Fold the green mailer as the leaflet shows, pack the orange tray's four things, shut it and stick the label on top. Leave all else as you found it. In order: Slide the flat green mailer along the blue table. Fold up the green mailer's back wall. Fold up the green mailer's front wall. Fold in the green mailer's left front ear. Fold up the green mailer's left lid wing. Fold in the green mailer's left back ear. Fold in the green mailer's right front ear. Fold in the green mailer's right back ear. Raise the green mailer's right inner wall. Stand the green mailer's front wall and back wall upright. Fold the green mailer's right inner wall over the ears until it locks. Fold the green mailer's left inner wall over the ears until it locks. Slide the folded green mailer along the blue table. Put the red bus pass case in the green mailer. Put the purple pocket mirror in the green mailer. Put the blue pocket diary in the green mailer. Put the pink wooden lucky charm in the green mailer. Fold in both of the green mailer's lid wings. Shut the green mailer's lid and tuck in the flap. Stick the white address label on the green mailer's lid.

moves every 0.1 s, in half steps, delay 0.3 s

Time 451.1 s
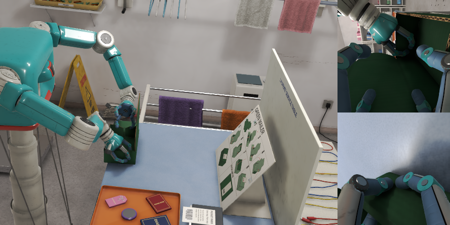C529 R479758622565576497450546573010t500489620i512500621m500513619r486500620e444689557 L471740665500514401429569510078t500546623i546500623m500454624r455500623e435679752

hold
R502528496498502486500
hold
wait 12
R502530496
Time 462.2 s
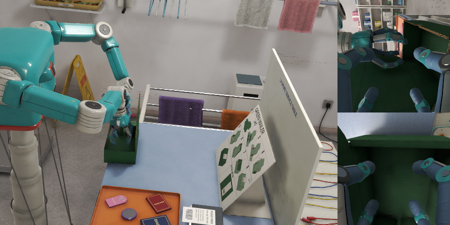C529 R472744638506600500430505571065t500460623i539500623m500539623r461500623e450679569 L463731678500514401428568510065t500540623i539500623m500461623r460500623e428669766

R499562502500500500500 L463474582
R497548501 L463474578e457464536
R498534499 L467478570499500502500
R498524499 L476484551t500501500
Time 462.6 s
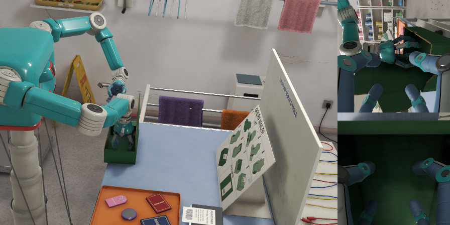C529 R472757640500600500429500571065t500460623i539500623m500539623r461500623e448687574 L456726697500514401428568510060t500538623i536500623m500464623r463500623e418662777

R498518499 L485490530
R499520497m500501500 L494494512
R499524497i500500501m500501501r499500501
hold
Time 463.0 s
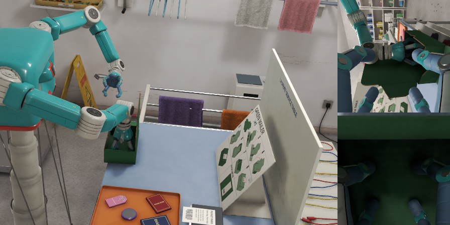C529 R472762641500600500429500571065t500460623i540500622m500539622r461500623e447689575 L450722708500513401427568509065t500540623i539500623m500461623r460500623e411657782

hold
Rm500502502
Ri499500502r498500502
L504500502
Rm500502502 L506500501
Rr497500502 L506500501
hold
Ri499500502m500503502
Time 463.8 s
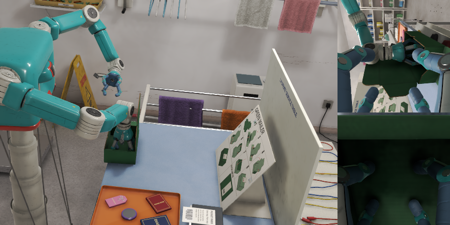C529 R472762641500600501429499571065t500460623i540500623m500539623r461500623e447690575 L450722709500513401427568509065t500540623i539500623m500461623r460500623e411657782

hold
Rr496500501
L505498498
L507494495497498501500
Ri499500501m500504501 L510486489492494503500
Rr495500501 L513480484487490504500
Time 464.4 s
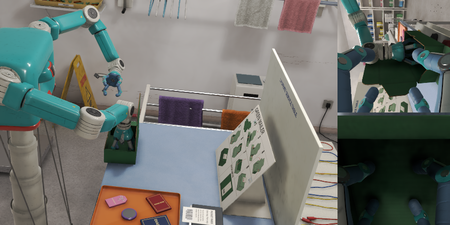C529 R472762641500600501429499571065t500460623i540500623m500539623r461500623e447689575 L451722709500513401427568509065t500540623i539500623m500461623r460500623e411658782

L518474482482488504500
L522470478479488505500
Rm500505501 L526464475476484508500e506512496
Rm500505502r494500501 L530458477472482511500e503512499
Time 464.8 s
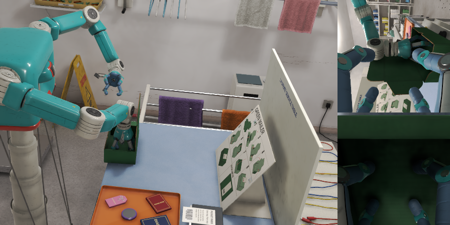C529 R472762641500600501429499571065t500460623i540500623m500539623r461500623e447690575 L453718706506505400425567499065t500540623i539500623m500461623r460500623e411659782

L535454480470478511500e502516501
Ri498500501 L539454481468476515500e503518499
Rm500506502 L541450485465474516500
Rr493500501 L545450491461472519500
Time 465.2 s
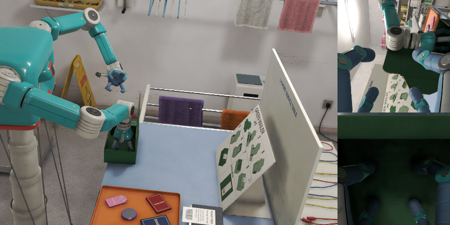C529 R472762641500600501429499571065t500460623i540500623m500539623r461500623e447689575 L460709701519486403423559476065t500540623i539500623m500461623r460500623e411662782

L547452499461470520500
L548458507461470523500
L550464512460468527500
Rm500507501 L551472519458468530500
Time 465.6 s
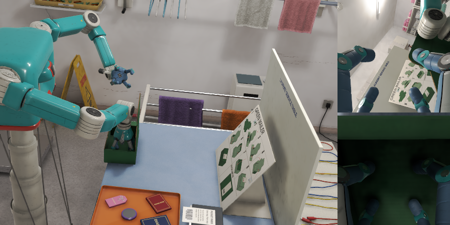C529 R472762641499600501429499571065t500460623i540500623m500539623r461500623e447689575 L469698699541465416424537447065t500540623i539500623m500461623r460500623e411666782

Rr492500501 L548480524457466532500
L545490530457466536500
L542504532460468540500e493530501
Rm500508501 L536514534460470543500e490530502
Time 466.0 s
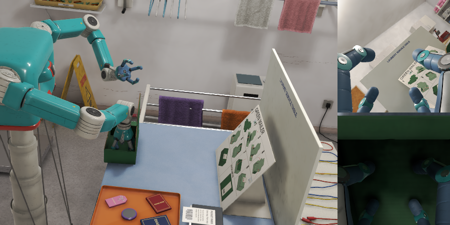C529 R472762641499600501429499571065t500460623i540500623m500539623r461500623e447689575 L480691703567455442435501424065t500540623i539500623m500461623r460500623e411671782

L528526534460470544500e490530502
Rr491500501 L520536531461472545500e491530500
L514546525462476548500e488532501
L505552521466478550500e488528501
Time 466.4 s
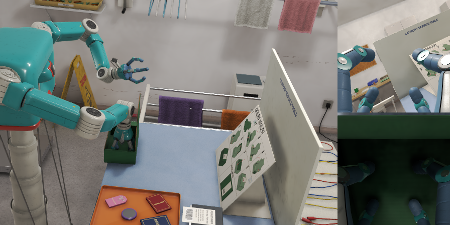C529 R472762641500600500429499571065t500460623i540500623m500539623r461500623e447689575 L488694711590467472459460418065t500540623i539500623m500461623r460500623e409677782

L493556514468482551500e487528500
Rm500509502 L484558505468484551500e488524501
Rr490500502 L478560500468488549500e487526500
L470558494471490548500e487526500
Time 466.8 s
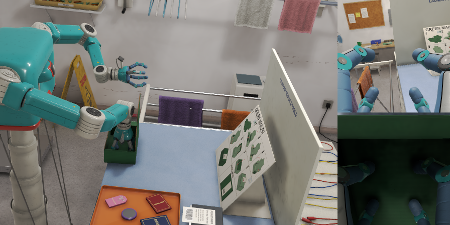C529 R472762641500600500429499571065t500460623i540500623m500539623r461500623e447689575 L489706716600497492492431428065t500540623i539500623m500461623r460500623e407683783

L463554488474492547500e487524500
L458548481475496545500e487522500
L455544477476498544500e486520502
Rm500510501r490500501 L454538476477500540500e487520500
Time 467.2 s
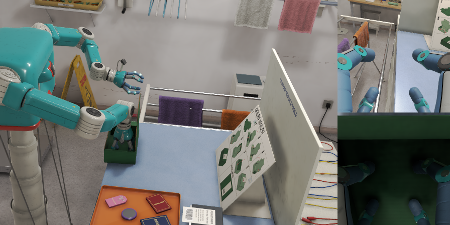C529 R472762641500600501429499571065t500460623i540500623m500539623r461500623e447689575 L482719715595532496525420445065t500540623i539500623m500461623r460500623e404689783

L450532475478502538500e484518501
Rr489500501 L452526476482502536500e487516500
L455520475484504532500e488514501
L458516477484504528500e488512501
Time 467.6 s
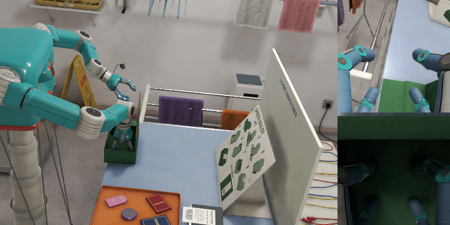C529 R472762641500600501429499571065t500460623i540500623m500539623r461500623e447689575 L471728709581557488548423459065t500540623i539500623m500461623r460500623e400693783

Rm500511501 L461512480486504524500e488510501
L466506483490504520500e491510500
Rr489500501 L472504484492504516500e494510499
Ri498500501 L479504487493504514500e496506500
